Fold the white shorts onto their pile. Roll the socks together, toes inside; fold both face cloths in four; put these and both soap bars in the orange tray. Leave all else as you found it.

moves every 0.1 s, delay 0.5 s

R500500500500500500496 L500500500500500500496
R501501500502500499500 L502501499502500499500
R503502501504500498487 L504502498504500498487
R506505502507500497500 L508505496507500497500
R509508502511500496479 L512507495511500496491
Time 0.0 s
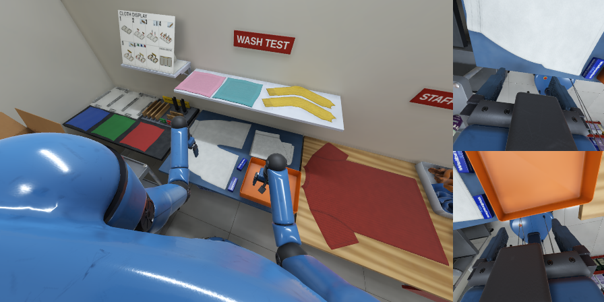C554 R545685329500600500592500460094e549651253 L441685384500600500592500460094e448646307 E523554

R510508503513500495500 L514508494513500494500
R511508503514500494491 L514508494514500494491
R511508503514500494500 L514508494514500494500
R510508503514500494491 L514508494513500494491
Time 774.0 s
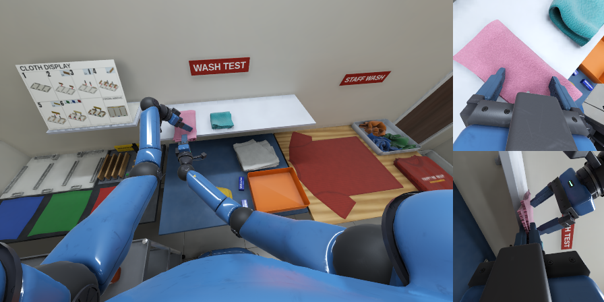C552 R440651394481504598499400504008e511642284 L440648414544581538565500424094e428616315 E494552

R501492499495500499500 L482481494500500500494
R500488499494500499500 L477484492
R500484499495500499500 L474486491500500500491
R501482500495500499500 L473489489
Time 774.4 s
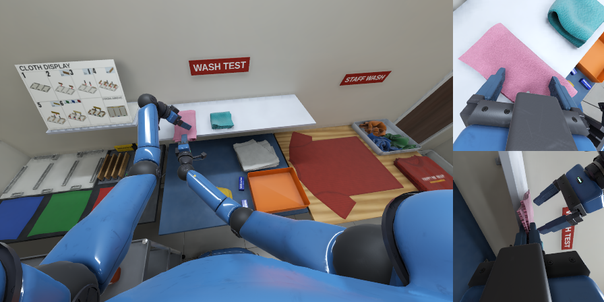C552 R440651394481505598499400505008e511642283 L439644413544582537565500424094e427615315 E494552

R501481500494500499500 L474492488
R501480500492500498500 L478496487501499499500
R501479500491500498500 L480498485502497498495
R501476499490500498500 L481499482502496497500
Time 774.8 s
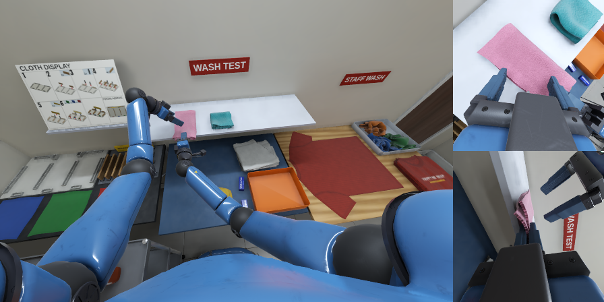C552 R440646394481512597498401512008e511642283 L429636411544582538565500424085e423613315 E494552

R501474499490500498500 L482499481502496497497
R501472500490500498500 L485499479503496497500
R502473500490500498500 L488499478503496497497
R502473500490500498500 L493499478503496497500
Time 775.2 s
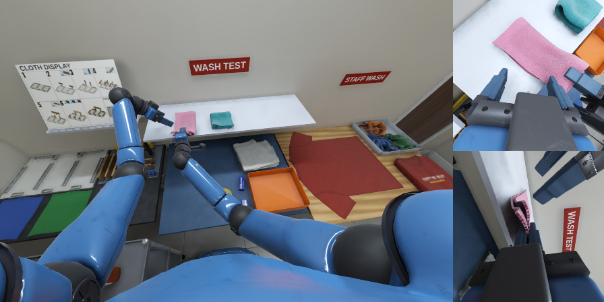C552 R441638394481522596496403522008e510641284 L419633406544581539566500425080e417614313 E494552

R502473500490500498500 L498500479503496497497
R503472501490500498500 L501502478503496497500
R504472502490500498500 L502504477503496497500
R505472502491500498500 L503507477503496497500
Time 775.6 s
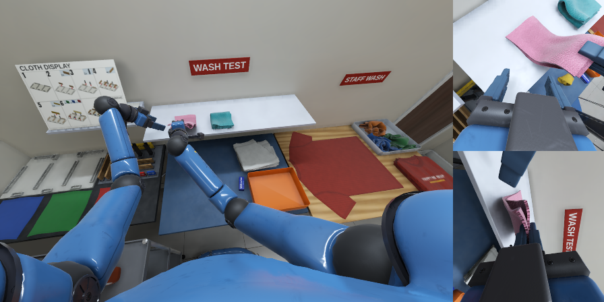C552 R441626394482537591493407536008e507637289 L411633397545577545571500430074e413622305 E494552

R506473501491500498500 L503509477503496497494
R507475501491500498500 L503510477503496497500
R509477500492500498500 L503510477503497498497
R513479499493500499500 L504512475503497498500
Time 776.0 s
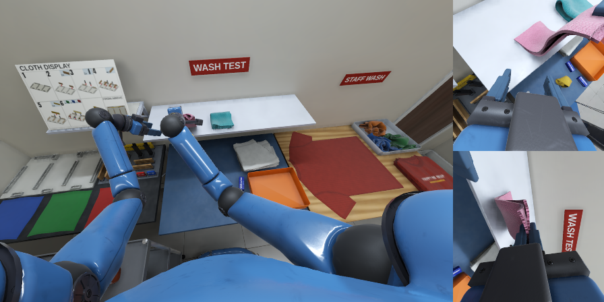C552 R442614394483551584490414550008e501629296 L410633387545573552576500435071e413631296 E494552

R518480497494501499500 L507514474503496497496
R523482496495501499500 L508514476503496497500
R527486495496500499500 L508512479502497498500
R527491495496500499500 L506509485502498499500
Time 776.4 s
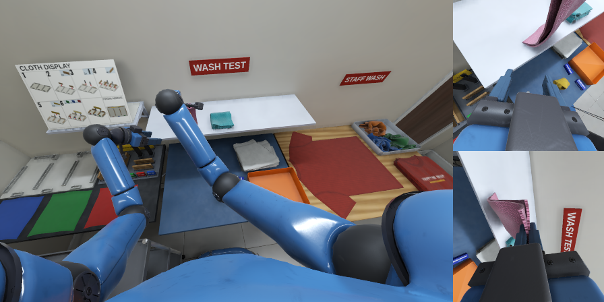C552 R445603395484562577488422561008e497618304 L411637377544568558580500440062e416640285 E494552

R527498497 L503506492
R526502497 L501505496
R527504497499500500500 L500504497
R528505497 L500503497
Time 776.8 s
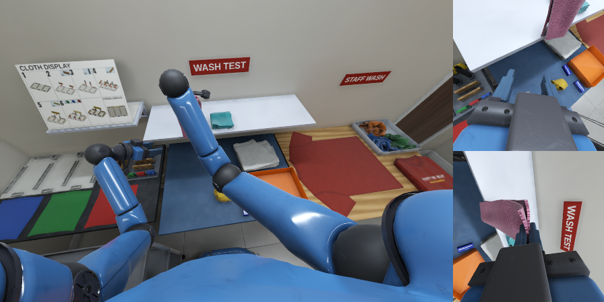C552 R454594393486568571487427567008e497612309 L413643366543564564583500444058e422649272 E494552

R528506496499500499500 L500502497500499500500
R529506496 L501502497
R528507497499500500500
R528507499 L500501499
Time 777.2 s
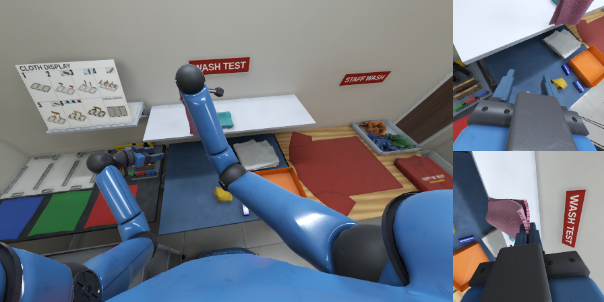C552 R466593391486570570487429569008e502615311 L415646362543562565584500445058e425651266 E494552

R528507500 L500501499
R527507501
R527508501
R527507501
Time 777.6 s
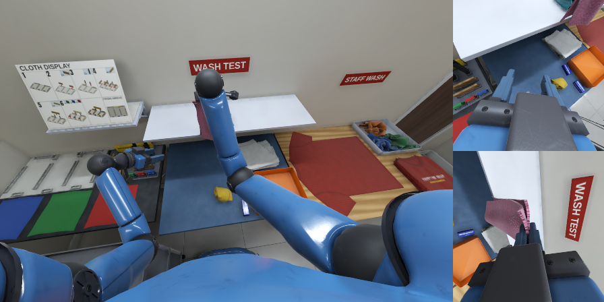C552 R478596390486571569486430570008e509620312 L415647361542562566584500446058e426652264 E494552

R527508501
R527508501499500499500
R527508502
R527509502
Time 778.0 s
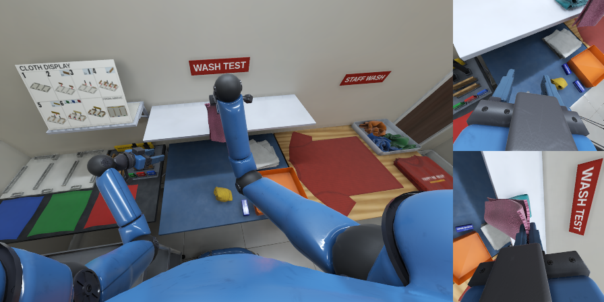C552 R491600390486571569487430570008e517625312 L415648361542562566584500446058e426652264 E494552

R527509502
R527508502
R527508502
R527508502
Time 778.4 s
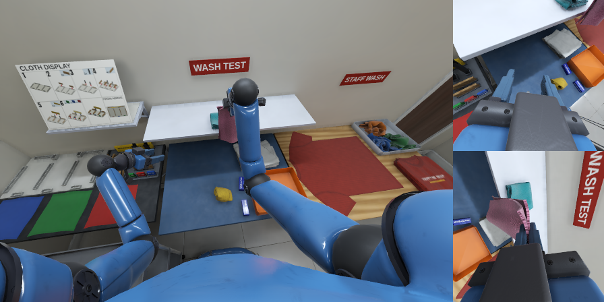C552 R503603391486572568486430570008e524629311 L415648361542562566584500446058e426652264 E494552

R527507503
R527507504
R526506505
R524506506
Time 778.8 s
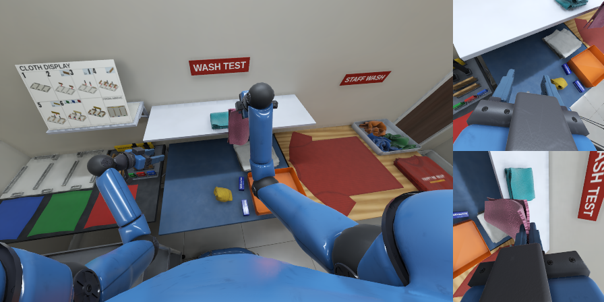C552 R515607392487572568486431571008e532632310 L415648361542562566584500446058e426652264 E494552

R522505507
R518504505
R513502503
R507501501
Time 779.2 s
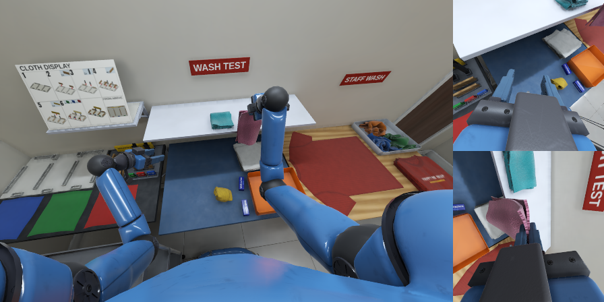C552 R527611393486572568486430570008e540635309 L415648361542562566584500446058e426652264 E494552

hold
hold
hold
R500500500
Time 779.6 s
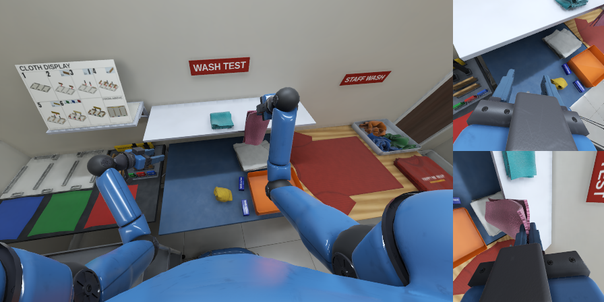C552 R536613396486572568486430570008e545635309 L415648361542562566584500446058e426652264 E494552

hold
hold
hold
hold
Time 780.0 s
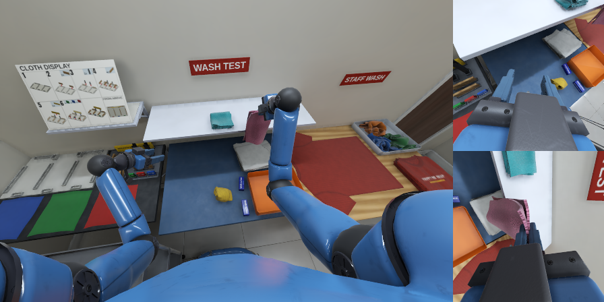C552 R537613396487572568486430570008e546635309 L415648361542562566584500446058e426652264 E494552

hold
hold
hold
hold
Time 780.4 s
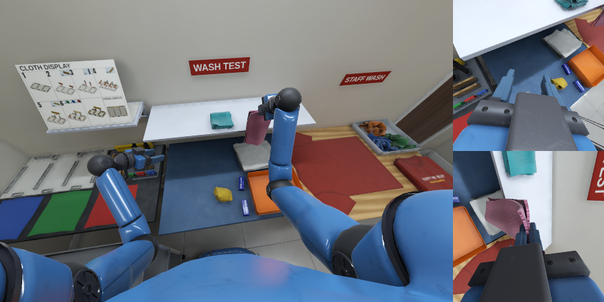C552 R537613396487572568486430570008e546635309 L415648361542562566584500446058e426652264 E494552

hold
hold
hold
hold
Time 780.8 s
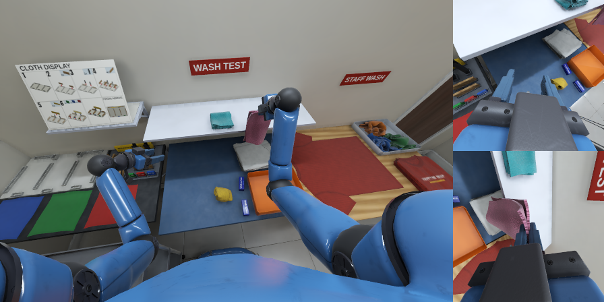C552 R537613396487572568486430570008e546635309 L415648361542562566584500446058e426652264 E494552

hold
hold
hold
hold
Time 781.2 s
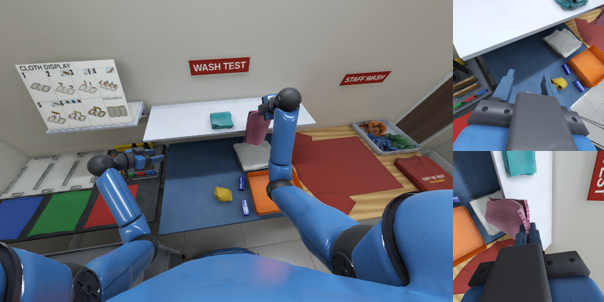C552 R537613396487572568486430570008e546635309 L415648361542562566584500446058e426652264 E494552

hold
hold
R499500503
R499501507
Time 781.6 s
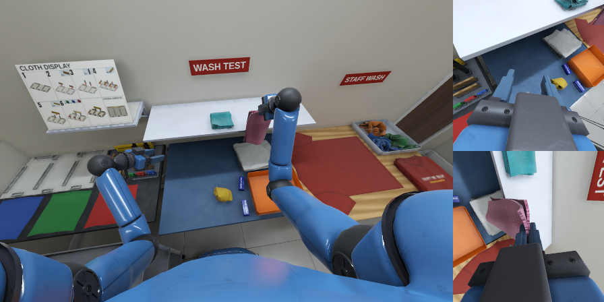C552 R537613396487572568486430570008e546635309 L415648361542562566584500446058e426652264 E494552

R499501510
R499502513
R498502515
R498502516
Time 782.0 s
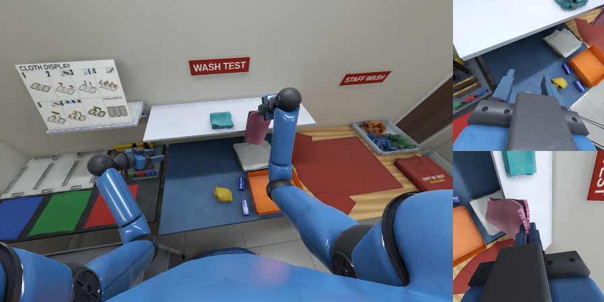C552 R537613396487572568486430570008e546635309 L415648361542562566584500446058e426652264 E494552

R498502516
R499502516
R499503516
R499503516500500501500
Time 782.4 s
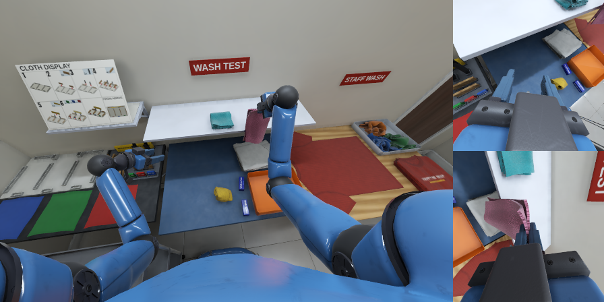C552 R536614401487572568486431571008e546634310 L415648361542562566584500446058e426652264 E494552

R498502516
R498503516500500500500
R498503516
R499502516
